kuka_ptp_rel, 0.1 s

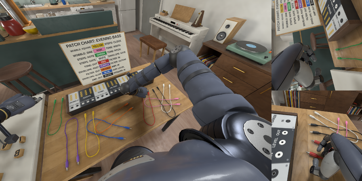R joints 90 23 -128 98 -111 93 18, 510 -233 28, 39 -13 -91, -32 -95 0, 11, tips 17 29 106, 18 65 107, 6 44 74, -10 40 66, -22 39 60. L joints 78 85 -92 115 46 -26 -17, 558 398 178, 62 40 -67, -54 84 0, 10, tips 18 -29 106, 18 -65 107, 6 -43 74, -10 -40 66, -22 -39 60. Torso joints 658. Base. Camera 120 -28 603, 58 -24 -78, -38 -93 0

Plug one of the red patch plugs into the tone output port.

R: PTP_REL {A1 0.02, A2 -0.03, A3 0.01, A4 0.07, A5 0.02, A6 0.07, A7 0.08}
R: GRIP(11.0)
L: PTP_REL {A1 -0.12, A2 0.23, A3 -0.10, A4 -0.11, A5 -0.19, A6 0.53, A7 -0.71}
L: GRIP(10.5)
